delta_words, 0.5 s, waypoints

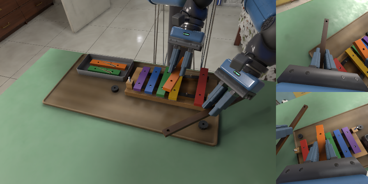R 90 400 453, -32 78 -55, -87 -1 50, 25. L 161 412 312, -57 78 -27, -43 0 90, 17. Base. Camera 515, -6 73 68, 100 8 0

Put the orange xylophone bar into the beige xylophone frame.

R right 44 down 32 away 1 ccw 10 tipright 1 close 8 L right 0 close 7 B500500500
